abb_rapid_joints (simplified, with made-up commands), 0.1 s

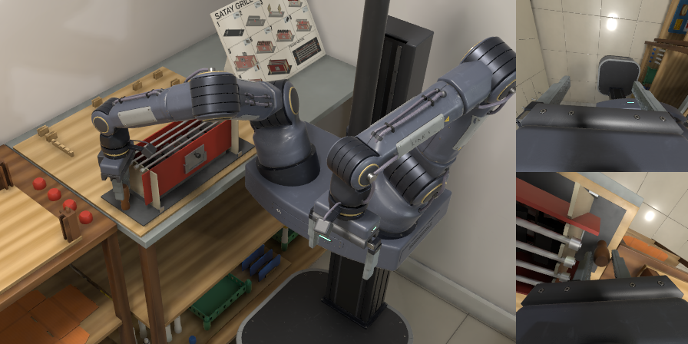R joints -25 63 -89 106 60 63 163, 394 -405 79, 0 0 -100, 88 48 0, 33. L joints -12 6 -1 103 -20 76 17, 386 222 276, 0 0 -100, 0 -100 0, 110. Torso joints 528. Base. Camera 1134 625 1178, -59 -48 -64, -64 77 2
T_ROB_R: MoveAbsJ [-24.9,63.1,-89.4,105.9,60.1,62.7,163.2], v10, fine, tool0;
T_ROB_R: g_MoveTo 33.2;
T_ROB_L: MoveAbsJ [-11.5,6.1,-0.6,103.1,-20.3,75.6,16.9], v10, fine, tool0;
T_ROB_L: g_MoveTo 110.0;
Set_torso [527.8];
Set_base [0.0,0.0,0.0];

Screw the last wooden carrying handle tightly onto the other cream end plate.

T_ROB_R: MoveAbsJ [-25.8,62.3,-90.7,105.7,58.8,63.8,163.8], v60, fine, tool0;
